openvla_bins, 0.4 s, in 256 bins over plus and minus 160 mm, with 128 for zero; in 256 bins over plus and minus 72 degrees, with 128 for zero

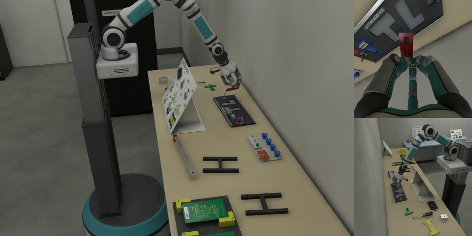R 339 -195 1972, 50 71 49, 84 -54 -7, 16, tips 0 -13 145, 12 -4 147, 13 17 146, -8 10 146, -22 -8 145. Base. Camera 977, -5 -87 -50

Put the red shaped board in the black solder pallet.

124 145 172 111 82 133 2 128 128 128 128 128 128 128 128 128 128 128 128 128 128 128 128 128 128
